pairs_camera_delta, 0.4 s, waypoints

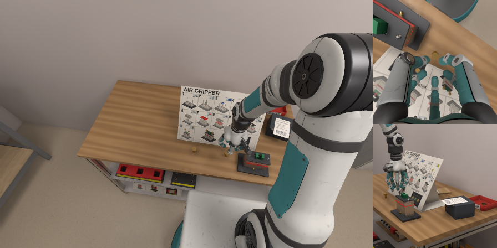R 209 101 843, 0 57 82, -82 -46 33, 42, tips 0 -31 147, 26 -9 147, 16 22 147, -16 22 147, -26 -8 147. Base. Camera 867, 0 -57 -82

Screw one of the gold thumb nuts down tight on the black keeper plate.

position x=-1 y=+27 z=+40 rotation rx=+0.2 ry=-0.7 rz=-0.6 grip=-3 thumb thumb_x=+0 thumb_y=+4 thumb_z=+0 index index_x=-1 index_y=+0 index_z=-1 middle middle_x=+0 middle_y=-1 middle_z=+0 ring ring_x=+0 ring_y=-1 ring_z=-1 little little_x=+1 little_y=+0 little_z=-1 | base forward=+0 left=+0 turn_left=+0.0
